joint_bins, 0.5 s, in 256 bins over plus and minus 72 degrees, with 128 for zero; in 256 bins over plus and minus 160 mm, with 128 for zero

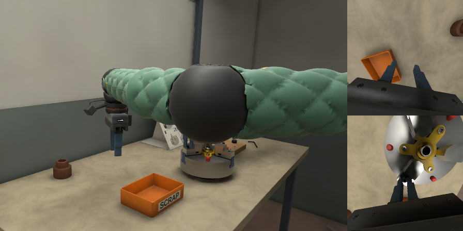R joints 81 11 -83 89 -99 94 -31, 759 172 126, 0 0 -100, -95 -32 0, 12. L joints 91 57 -93 89 90 -87 92, 850 451 151, 0 0 -100, 87 -50 0, 46. Torso joints 687. Base. Camera 208 1048 451, 57 -80 -21, -81 -59 5

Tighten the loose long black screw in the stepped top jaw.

123 127 134 127 123 133 230 0 128 128 128 128 128 128 128 106 129 128 128 128
